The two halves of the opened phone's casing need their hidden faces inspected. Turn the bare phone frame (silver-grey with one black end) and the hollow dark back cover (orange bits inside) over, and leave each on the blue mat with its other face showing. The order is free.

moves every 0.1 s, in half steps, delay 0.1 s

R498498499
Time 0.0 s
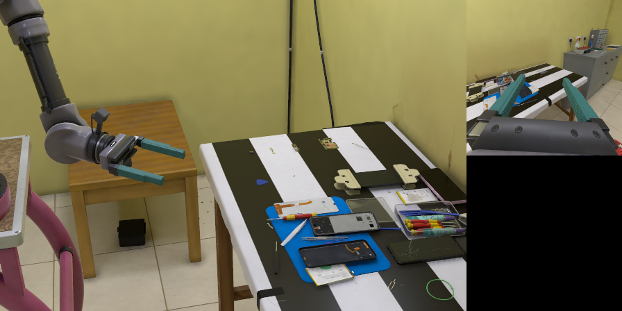C528 R466666547592507461460515410080e375575600

R507502503500498506500
R524506510498496516500
R541510517496494526500
R553516524495490534500
R566522529494488541500
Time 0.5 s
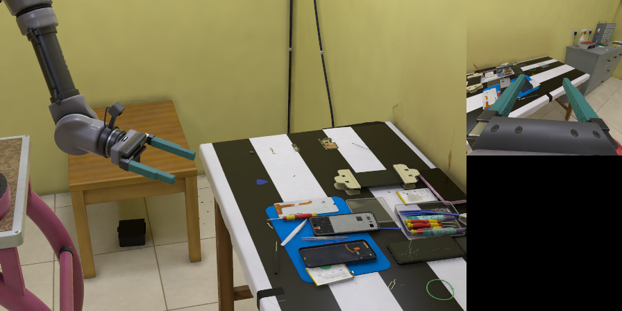C528 R474669551591523465463505407080e383566597

R573526532494488545500
R578528536496488548500
R579530539497486549500
R580532537500486548500
R580534537501488546500
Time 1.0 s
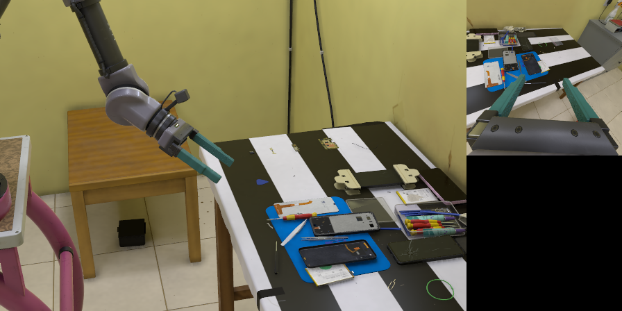C528 R496678561576559473476487404080e407552584

R579536539503488540500e572502471
R575534537505488535500e572512473
R575534537507488531500e599506448
R578538541508488527500e629506417
R583542540512486524500e636518405
